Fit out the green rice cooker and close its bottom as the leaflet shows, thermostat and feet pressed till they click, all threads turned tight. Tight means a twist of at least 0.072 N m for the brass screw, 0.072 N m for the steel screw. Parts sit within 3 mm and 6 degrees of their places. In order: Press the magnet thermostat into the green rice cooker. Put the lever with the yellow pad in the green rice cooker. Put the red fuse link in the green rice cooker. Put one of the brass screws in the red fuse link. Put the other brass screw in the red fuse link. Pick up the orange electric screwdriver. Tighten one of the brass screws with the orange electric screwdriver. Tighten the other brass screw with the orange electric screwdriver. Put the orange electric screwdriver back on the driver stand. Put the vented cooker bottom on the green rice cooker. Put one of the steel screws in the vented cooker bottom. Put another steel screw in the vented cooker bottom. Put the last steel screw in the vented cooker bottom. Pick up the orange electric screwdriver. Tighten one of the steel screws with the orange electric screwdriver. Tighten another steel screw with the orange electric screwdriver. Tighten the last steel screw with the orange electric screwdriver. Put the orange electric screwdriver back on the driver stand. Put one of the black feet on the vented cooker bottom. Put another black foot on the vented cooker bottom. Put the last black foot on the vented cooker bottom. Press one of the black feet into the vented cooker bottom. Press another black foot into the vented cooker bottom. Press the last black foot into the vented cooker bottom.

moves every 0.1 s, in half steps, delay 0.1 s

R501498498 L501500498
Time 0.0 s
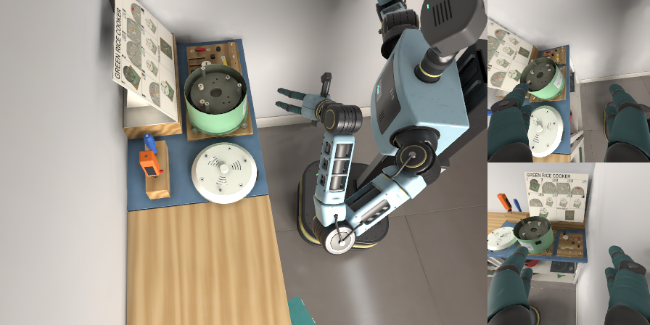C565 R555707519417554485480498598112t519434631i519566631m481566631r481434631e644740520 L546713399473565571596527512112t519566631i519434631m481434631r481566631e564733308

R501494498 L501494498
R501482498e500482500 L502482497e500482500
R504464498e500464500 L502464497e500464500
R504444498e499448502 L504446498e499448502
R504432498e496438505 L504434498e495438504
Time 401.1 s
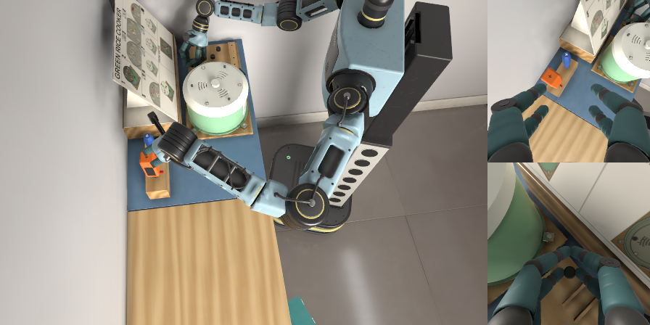C565 R454776487468581451416500554000t519496631i519509631m481517631r481486631e548733505 L452720363470587540579500561063t519539631i519460631m481461631r481540631e537686310

R528370458498502499500
R531374451498502499500
R538380441498504499500t500502499
R548400424
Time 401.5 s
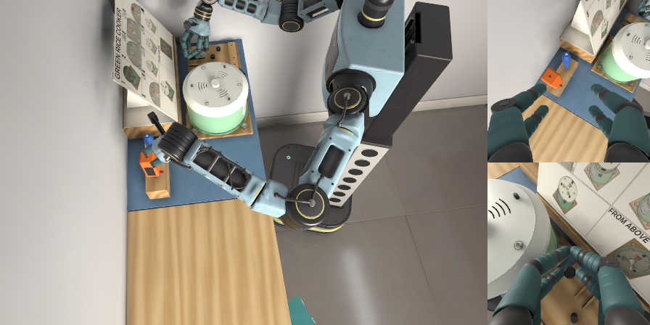C565 R458756481467581452417500555000t519496631i519509631m481517631r481486631e550734506 L452720363470587540579500561063t519539631i519460631m481461631r481540631e537686310

R559424409498504499500
R566454395
R571478386497504500500
R573492382
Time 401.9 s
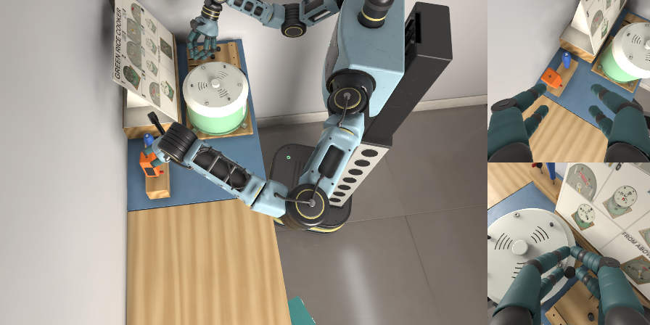C565 R467745466466581452418500557000t519496631i519509631m481517631r481486631e551737502 L452720363470587540579500561063t519539631i519460631m481461631r481540631e537686310

R572500380498504499500
R572502380
R571504381498502499500
R572504384497502500500
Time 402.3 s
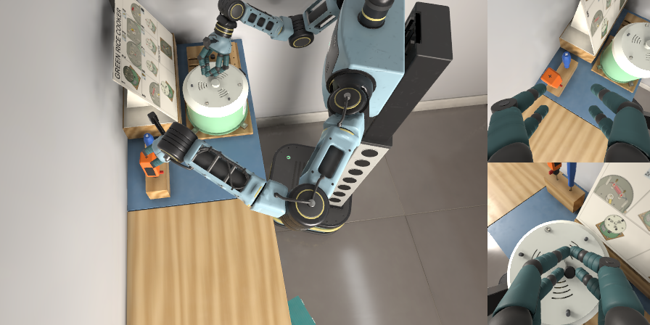C565 R478745447465581453419500559000t519496631i519509631m481517631r481486631e557742494 L452720363470587540579500561063t519539631i519460631m481461631r481540631e537686310

R567504393499502502500
R557502411500502500500i500497499
R544502433498502499500
R528500458
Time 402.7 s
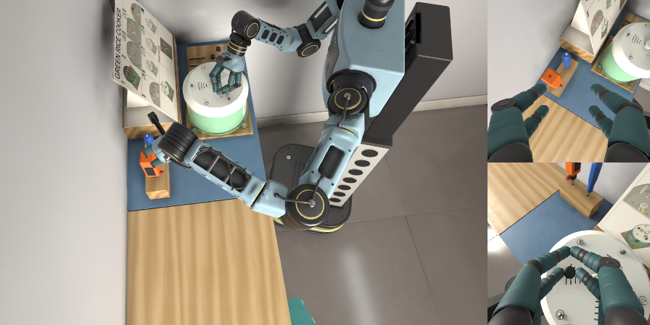C565 R487746431464581454420500560000t519496631i519509631m481517631r481486631e562745487 L452720363470587540579500561063t519539631i519460631m481461631r481540631e537686310

hold
Ri500497498
R504500501500500500500
hold
hold
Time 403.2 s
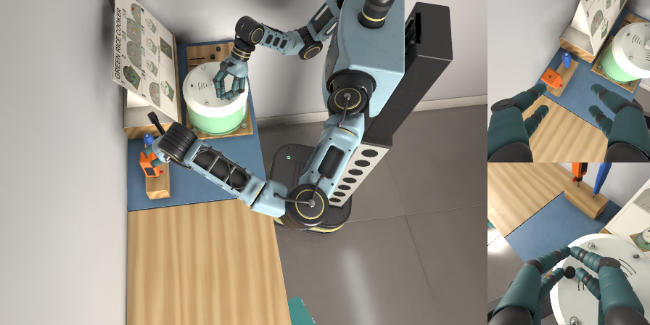C565 R490746427465581453421501561000t519496631i519509630m481517631r481486631e563746485 L452720363470587540579500561063t519539631i519460631m481461631r481540631e537686310

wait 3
R503500502
R505504504
R506508505
R508512506
R510512507
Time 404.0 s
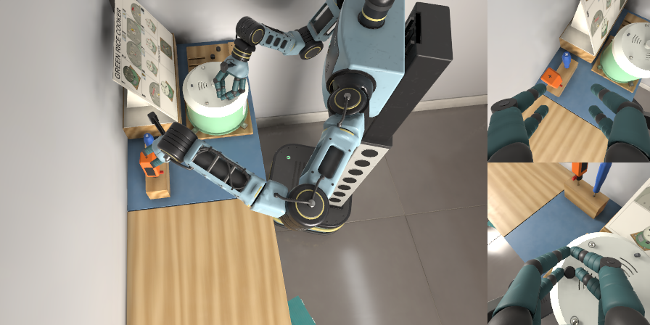C565 R490747428465581453421500561000t519496631i519509630m481517631r481486631e564746485 L452720363470587540579500561063t519539631i519460631m481461631r481540631e537686310

R510512507
R508514506
R504514505
R502514504
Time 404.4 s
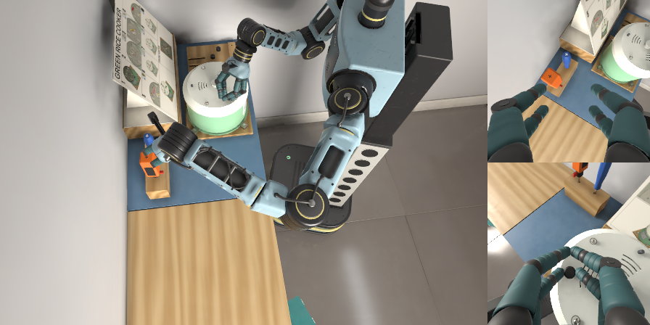C565 R491749428465581453421500561000t519496631i519509630m481517631r481486631e566747486 L452720363470587540579500561063t519539631i519460631m481461631r481540631e537686310

R503512502
R503510502
hold
hold
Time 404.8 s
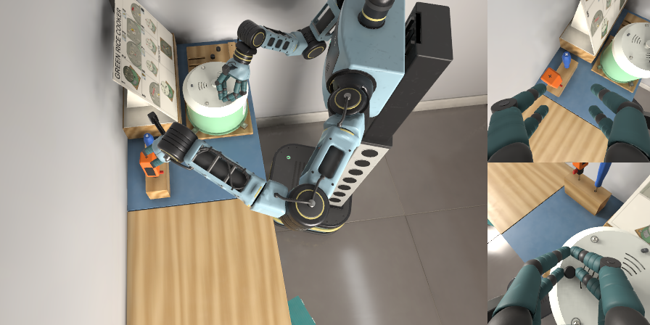C565 R491751428465581453421500561000t519496631i519509630m481517631r481486631e567748487 L452720363470587540579500561063t519539631i519460631m481461631r481540631e537686310

hold
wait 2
Rt500501499
Rt500496500i500501500m500499499r500501499
Rt500487501i500509501m500503500r500496500
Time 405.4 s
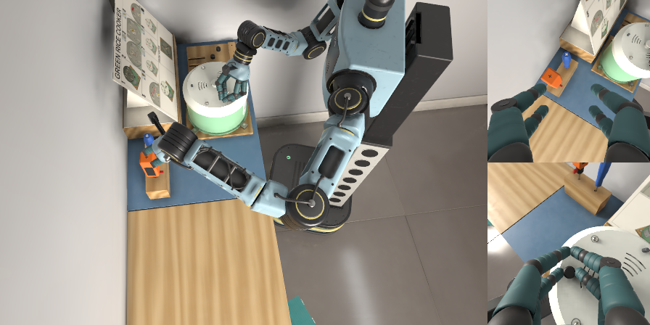C565 R491752428465581453421500561000t519496630i519509630m481517631r481485631e567748487 L452720363470587540579500561063t519539631i519460631m481461631r481540631e537686310

Rt500483501i500513501m500505500r500493500
Ri500512501m500505501
hold
Ri500503500
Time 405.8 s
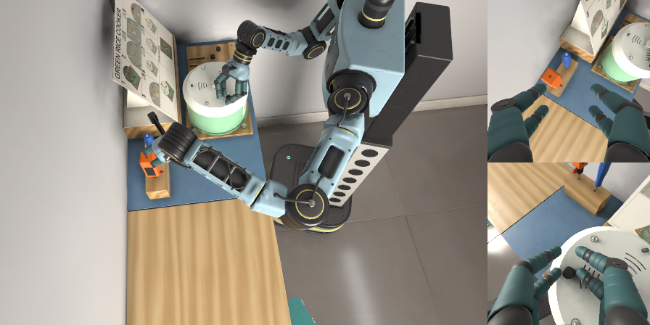C565 R491752429465581453421500561022t519480631i519519631m481520631r481480631e567748487 L452720363470587540579500561063t519539631i519460631m481461631r481540631e537686310

Rm500501500
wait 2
R502482501
R501464506500502500500
R496454529499506502500
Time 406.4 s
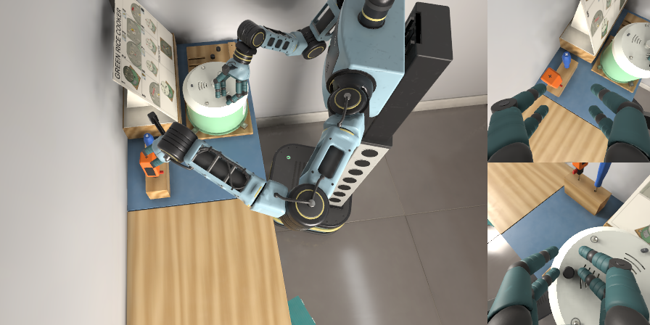C565 R491750429465581453421500561028t519478631i519522631m481522631r481478631e567748487 L452720363470587540579500561063t519539631i519460631m481461631r481540631e537686310

R491454560498510503500t500499500i500501500m500501500r500499500
R484470594498516506500
R477486617497518508500
R474500632497522508500
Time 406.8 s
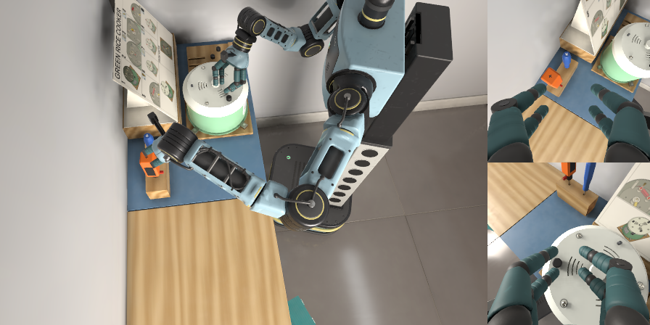C565 R489744438461580455424500565029t519477631i519523631m481523631r481477631e565747488 L452720363470587540579500561063t519539631i519460631m481461631r481540631e537686310

R473506636495522506500t500499500i500501500m500501500r500499500
R472510638495522506500
R472510638496522505500
R472512638498524506500
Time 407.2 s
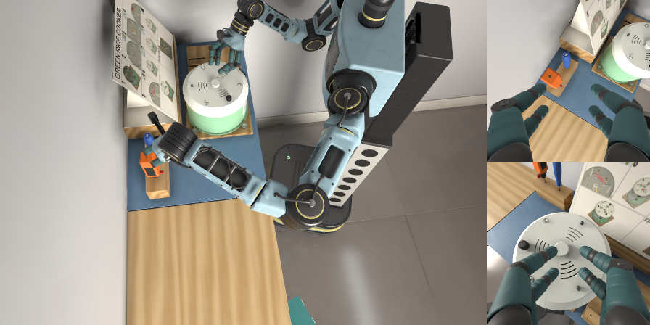C565 R484745459453577457432499574031t519476631i519523631m481523631r481477631e570748496 L452720363470587540579500561063t519539631i519460631m481461631r481540631e537686310

R472512638497524508500i500501500m500501500r500499500
R472514638497524508500
R473518639497524508500t500499500
R475522637497526508500
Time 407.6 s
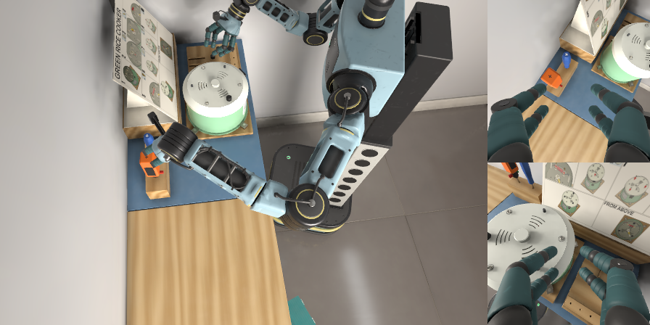C565 R479747480445574462442499581032t519476632i519524631m481524631r481476631e573748503 L452720363470587540579500561063t519539631i519460631m481461631r481540631e537686310

R474528634497526508500i500501500m500501500r500499500
R474544627497526508500
R478564615496526509500
R483590591497526508500
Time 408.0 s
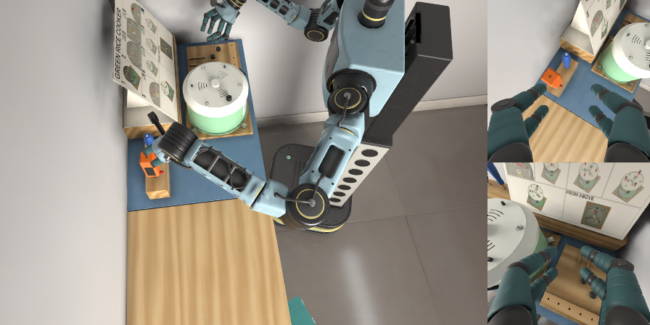C565 R474752501438571468453499588033t519475632i519525631m481525631r481475631e576747507 L452720363470587540579500561063t519539631i519460631m481461631r481540631e537686310

R490612565497526508500
R497624538498522506500
R503626517498520506500
R504608505498514503500
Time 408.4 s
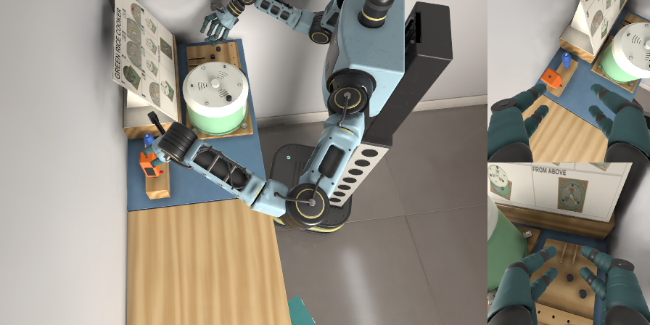C565 R472769511432568475465500594033t519475632i519525631m481525631r481475631e581749506 L452720363470587540579500561063t519539631i519460631m481461631r481540631e537686310

R504584501498512503500
R503552500
hold
hold
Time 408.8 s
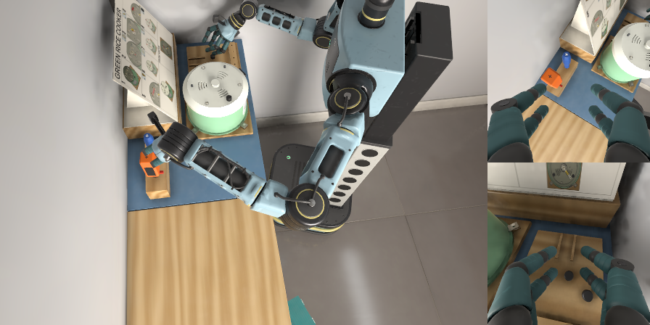C565 R472781512429567478471500596033t519475632i519525631m481525631r481475631e584750502 L452720363470587540579500561063t519539631i519460631m481461631r481540631e537686310

hold
hold
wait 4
R502516501
R502534501
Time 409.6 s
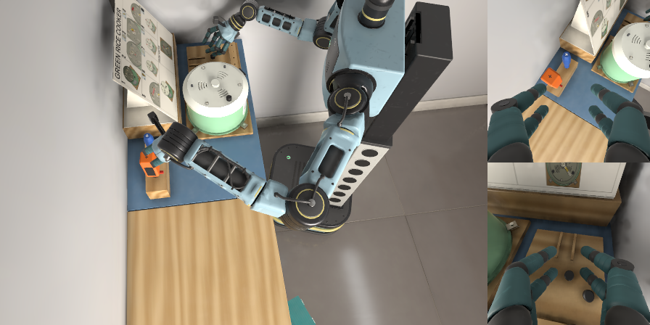C565 R472782512429567478471500596033t519475632i519525631m481525631r481475631e584750501 L452720363470587540579500561063t519539631i519460631m481461631r481540631e537686310

R502548501500498500500
R502550501
R502538501
hold
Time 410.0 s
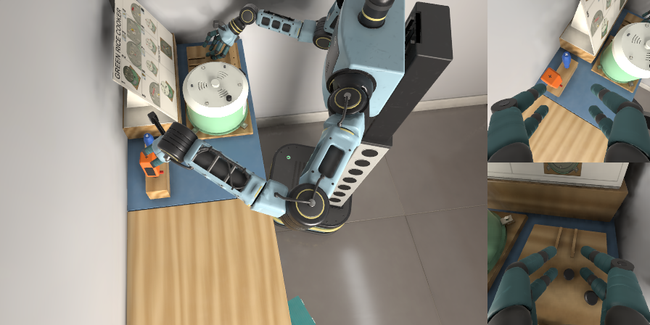C565 R472788512429567478470500595033t519475632i519525631m481525631r481475631e584750501 L452720363470587540579500561063t519539631i519460631m481461631r481540631e537686310

hold
Rt500506500i500494500m500494500r500505500
hold
Rt500506500i500494500r500505500
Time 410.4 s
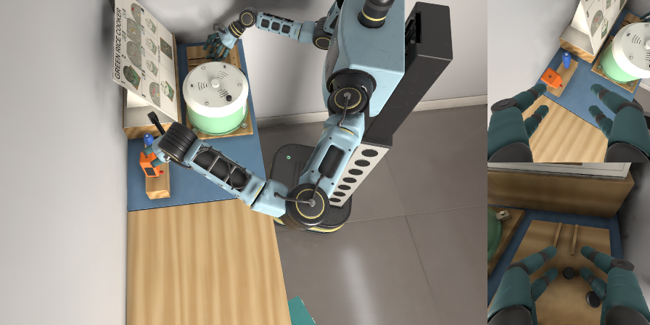C565 R472791512429567478470500595032t519476632i519524631m481524631r481476631e584750501 L452720363470587540579500561063t519539631i519460631m481461631r481540631e537686310

Rt500506500i500494500m500494500r500505500
Rt500506500i500494500m500494500r500505500
Rt500506500i500494500m500494500r500505500
Rt500506500i500494500m500494500r500505500
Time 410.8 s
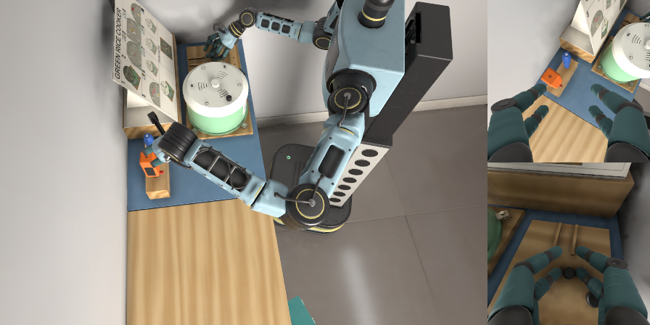C565 R472791512429567478470500595016t519484632i519517631m481517631r481482631e584750501 L452720363470587540579500561063t519539631i519460631m481461631r481540631e537686310

Rt500506500i500494500m500499500r500501500
Rt500506500i500494500r500499500
Rt500506500i500494500
Ri500494499r500500499
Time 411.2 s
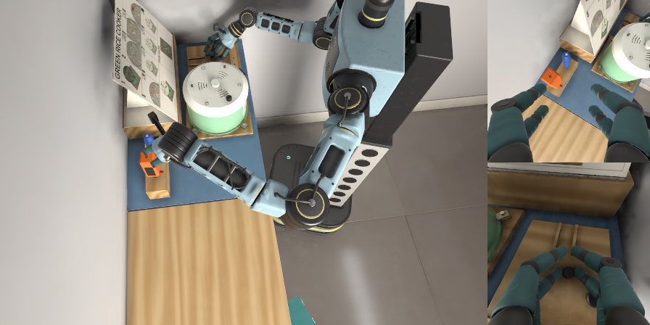C565 R472791512429567478470500595002t519492632i519510631m481516632r481483632e584750501 L452720363470587540579500561063t519539631i519460631m481461631r481540631e537686310

Rt500503498i500496498m500494498r500506498
Rt500505497i500492496m500489496r500511497
Rt500502498i500496498m500493498r500507499
hold
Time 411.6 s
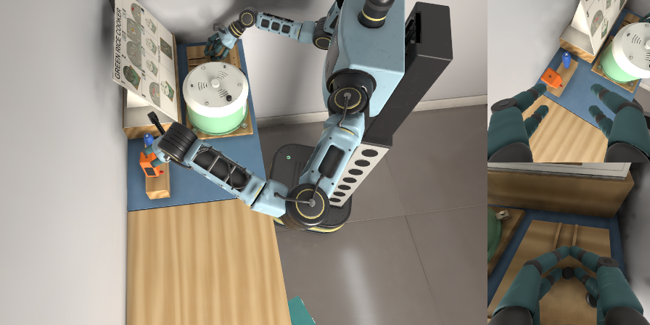C565 R472791512429567478470500595000t519495631i519507631m481515631r481483631e584750501 L452720363470587540579500561063t519539631i519460631m481461631r481540631e537686310

Rt500502499i500497498r500506498
Rr500506498
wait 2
R502482501
R501462498
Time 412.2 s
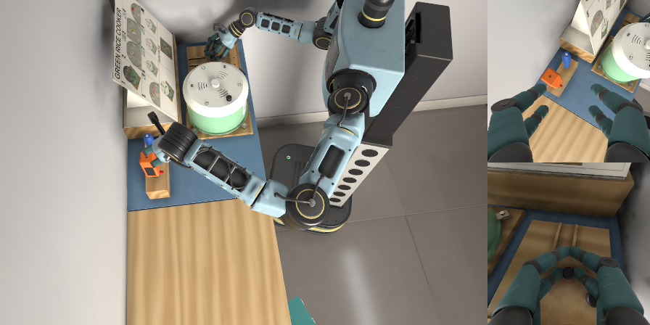C565 R472791512429567478470500595000t519494631i519507630m481515632r481484631e584750501 L452720363470587540579500561063t519539631i519460631m481461631r481540631e537686310

R498434489
R497412473500498500500
R491400451500496500500
R486396431500494500500
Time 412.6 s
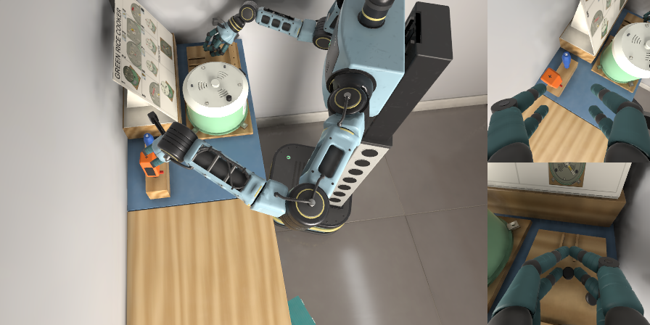C565 R471781510429567478470500595000t519494631i519507630m481515632r481484631e584750501 L452720363470587540579500561063t519539631i519460631m481461631r481540631e537686310

R481396417500494500500
R481396410499494502500
R481396407499492502500
R482400405499492502500
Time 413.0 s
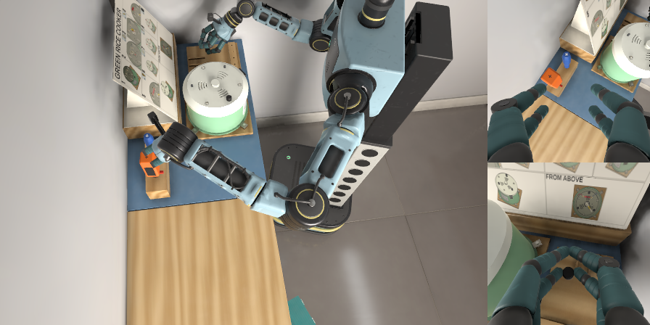C565 R468765497430567476467500594000t519494631i519507630m481515632r481484631e580750498 L452720363470587540579500561063t519539631i519460631m481461631r481540631e537686310

R478408400500492500500
R477418392500492500500
R474436382500490500500
R474454375499490502500
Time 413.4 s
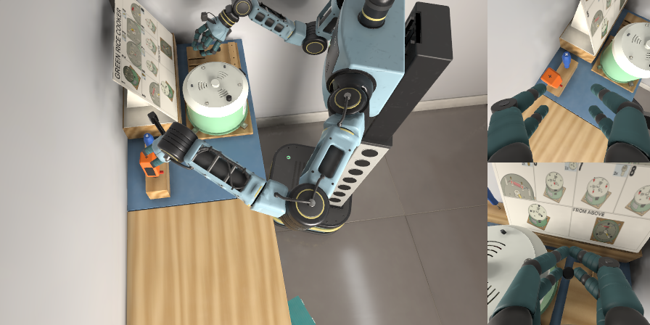C565 R465751480431567473463499593000t519494631i519507630m481515632r481484631e572749493 L452720363470587540579500561063t519539631i519460631m481461631r481540631e537686310

R473472370499490502500
R475484368499490502500
R473490370500490500500
R475492378500490500500e461480462
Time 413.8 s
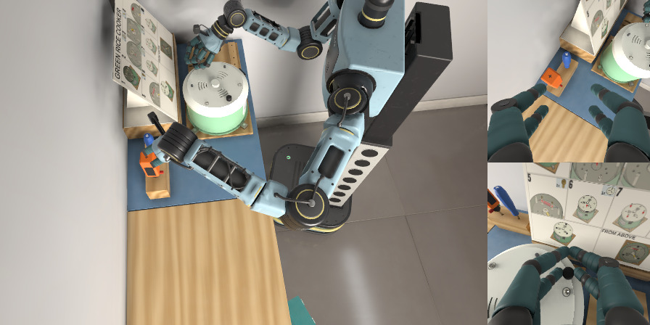C565 R460746460432567470458499591000t519494631i519507630m481515632r481484631e565747485 L452720363470587540579500561063t519539631i519460631m481461631r481540631e537686310

R480494399e463480483
R486496423499494502500e470484493
R494498454
hold
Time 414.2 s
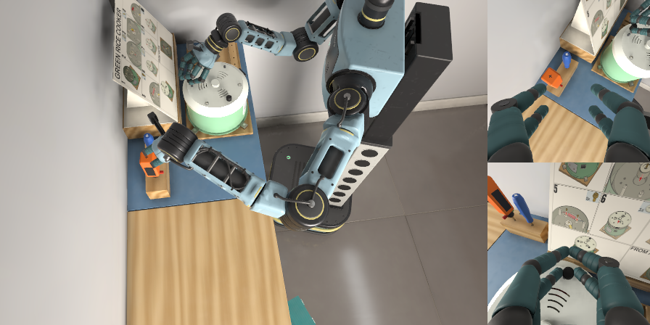C565 R457746444434567467455499589000t519494631i519507630m481515632r481484631e559744481 L452720363470587540579500561063t519539631i519460631m481461631r481540631e537686310

hold
hold
R502500501
hold
hold
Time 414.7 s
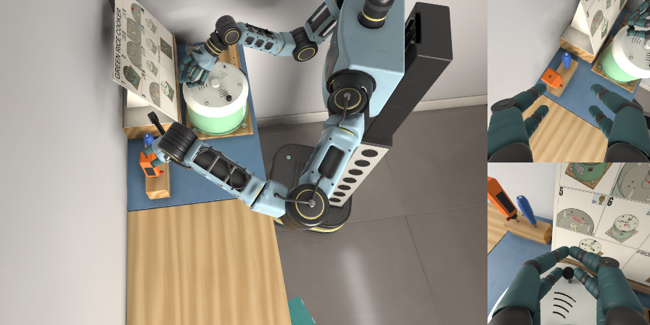C565 R456746442434567466454499589000t519494631i519507630m481515632r481484631e559743480 L452720363470587540579500561063t519539631i519460631m481461631r481540631e537686310

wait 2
R505500504
R506504505
R507508507498500499500
R509510509
R510510510
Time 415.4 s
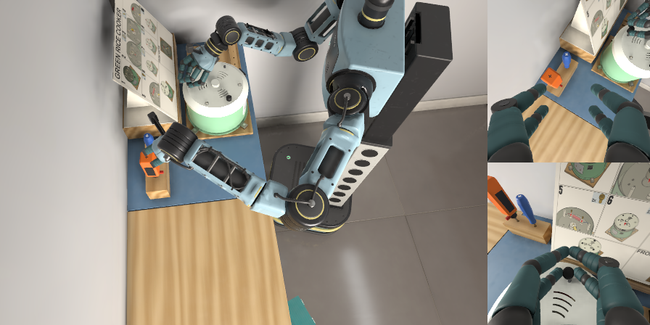C565 R457746442434567466454500589000t519494631i519507630m481515632r481484631e559744481 L452720363470587540579500561063t519539631i519460631m481461631r481540631e537686310

R510510510
R508512506
R506512505
R505514504
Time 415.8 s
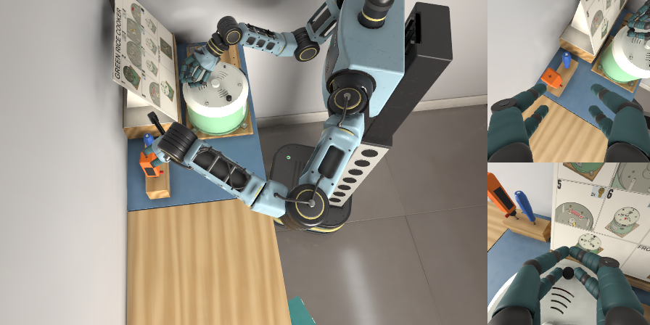C565 R458748444434567466454500589000t519494631i519507630m481515632r481484631e561745481 L452720363470587540579500561063t519539631i519460631m481461631r481540631e537686310

R505514504
hold
R503506502
hold
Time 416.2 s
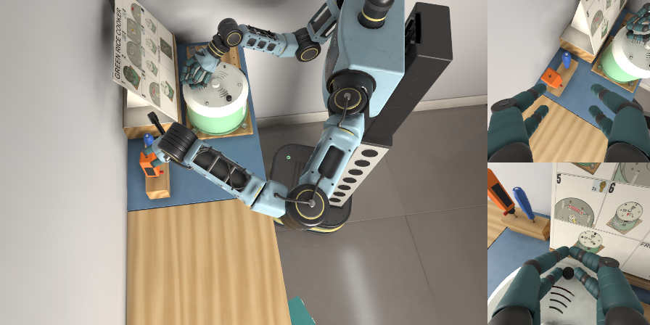C565 R458750444434567466454500589000t519494631i519507630m481515632r481484631e562745482 L452720363470587540579500561063t519539631i519460631m481461631r481540631e537686310

hold
hold
hold
Rt500499499i500500499m500496498r500504498
Rt500491500i500507500m500502499r500499499
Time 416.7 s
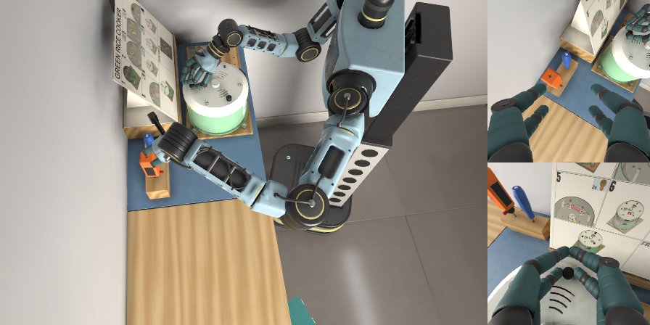C565 R458751444434567466454500589000t519494631i519507630m481515632r481484631e562745482 L452720363470587540579500561063t519539631i519460631m481461631r481540631e537686310

Rt500485501i500513501m500506500r500495500
Rt500486501i500513501m500507500r500495500
Rm500506500r500495500
Ri500505500r500498500
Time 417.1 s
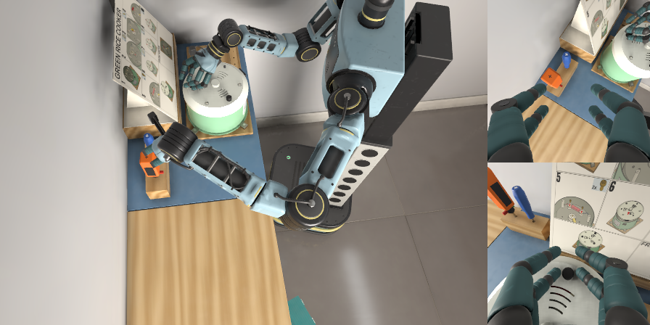C565 R458751444434567466454500589022t519480631i519519631m481520631r481479631e562745482 L452720363470587540579500561063t519539631i519460631m481461631r481540631e537686310

hold
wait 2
R503480502
R504464508t500499500
R510454534500506500500
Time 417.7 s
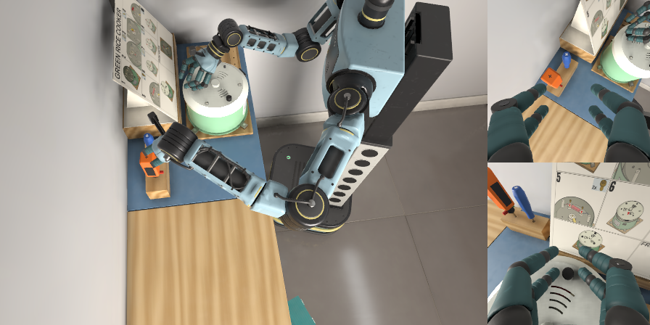C565 R458750444434567466454500589027t519478631i519522631m481522631r481478631e562745482 L452720363470587540579500561063t519539631i519460631m481461631r481540631e537686310

R518458567500512500500i500501500m500501500r500499500
R528476602500520500500
R534494623500524500500t500499500
R537508636500528500500i500501500r500499500
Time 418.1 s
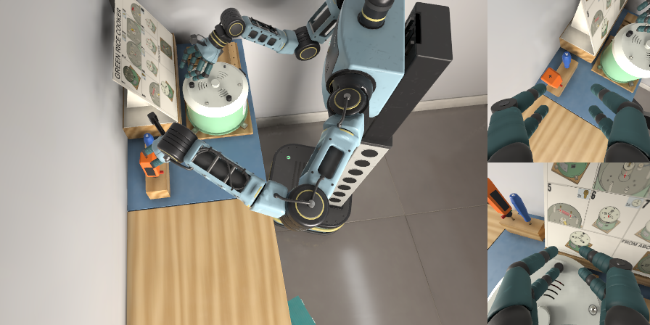C565 R460744452432567469459500591029t519477631i519523631m481523631r481477631e562745484 L452720363470587540579500561063t519539631i519460631m481461631r481540631e537686310

R538516641500528500500i500501500m500501500r500499500
R538528641500528500500i500501500
R536540637501528498500t500499500i500501500m500501500r500499500e558514542
R535556632501526498500i500501500e562512540
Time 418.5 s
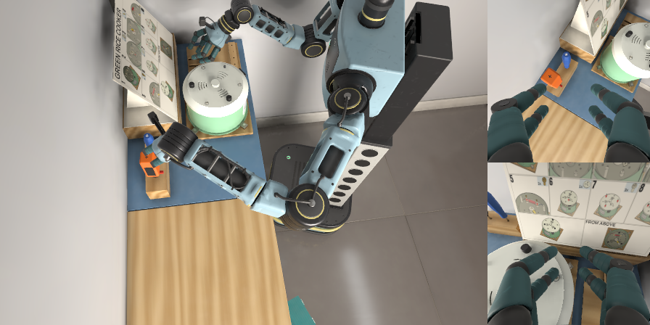C565 R465746473429567479472501596031t519476631i519523631m481524631r481477631e570749490 L452720363470587540579500561063t519539631i519460631m481461631r481540631e537686310

R534570626501524498500t500499500i500501500m500501500r500499500
R532582619502522501500i500501500r500499500
R531590614502522501500
R532594609502522501500
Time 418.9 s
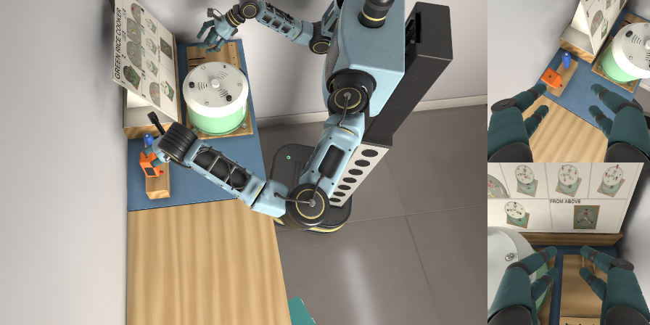C565 R470756493427567488485501599033t519475631i519524631m481524631r481476631e580750496 L452720363470587540579500561063t519539631i519460631m481461631r481540631e537686310

R533596608500522500500
R531594607500520500500
R530590601500518500500
R525576585500516500500
